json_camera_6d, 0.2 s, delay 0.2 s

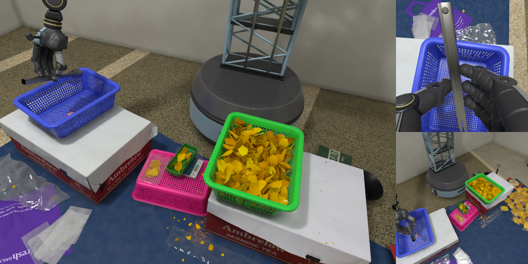R -586 -230 1043, -26 90 35, -87 -38 32, 13, tips 0 -28 175, 30 3 178, 0 9 177, -30 14 177. Camera 1038, 6 -72 -70
{"arm": {"position": [-0.586, -0.230, 1.043], "rotation": [-0.427, 0.221, -0.877, -0.865, -0.383, 0.325], "gripper": 0.013, "thumb": [0.000, -0.028, 0.175], "index": [0.030, 0.003, 0.178], "middle": [0.000, 0.009, 0.177], "ring": [-0.030, 0.014, 0.177]}}

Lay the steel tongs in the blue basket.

{"arm": {"position": [-0.587, -0.203, 1.068], "rotation": [-0.427, 0.221, -0.877, -0.865, -0.382, 0.324], "gripper": 0.000, "thumb": [0.000, -0.018, 0.172], "index": [0.030, -0.002, 0.176], "middle": [0.000, 0.004, 0.175], "ring": [-0.030, 0.009, 0.176]}}
